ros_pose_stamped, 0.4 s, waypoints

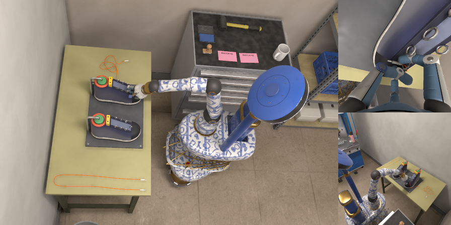R 562 -97 91, 45 -22 -86, 5 -96 27, 26, tips 0 28 101, 15 9 133, -15 9 132. Base. Camera 627 930 1962, -14 -44 -89, -99 -2 17
pose: {position: {x: 0.5618, y: -0.0967, z: 0.0912}, orientation: {x: 0.964, y: 0.055, z: 0.228, w: 0.129}}
gripper: {position: 0.0264}
thumb: {thumb_x: 0.0000, thumb_y: 0.0280, thumb_z: 0.1012}
index: {index_x: 0.0155, index_y: 0.0090, index_z: 0.1325}
middle: {middle_x: -0.0153, middle_y: 0.0088, middle_z: 0.1323}
base: {forward: 0.0000, left: 0.0000, turn_left: 0.000}

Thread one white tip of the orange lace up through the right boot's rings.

pose: {position: {x: 0.5612, y: -0.0967, z: 0.0910}, orientation: {x: 0.965, y: 0.054, z: 0.225, w: 0.126}}
gripper: {position: 0.0010}
thumb: {thumb_x: 0.0000, thumb_y: 0.0280, thumb_z: 0.1006}
index: {index_x: 0.0075, index_y: 0.0040, index_z: 0.1346}
middle: {middle_x: -0.0024, middle_y: 0.0016, middle_z: 0.1348}
